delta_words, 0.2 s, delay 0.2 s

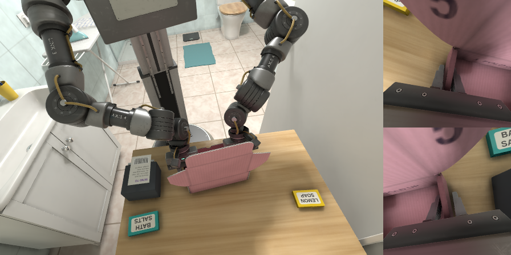R -87 622 276, 10 89 -45, -98 0 -20, 26. L 119 620 316, 10 88 -47, -98 1 -20, 16. Base. Camera 645, -9 76 64, 99 12 0

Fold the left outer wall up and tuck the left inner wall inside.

R up 14 near 1 tipnear 1 L up 15 near 1 tipnear 1 open 9 B500500500
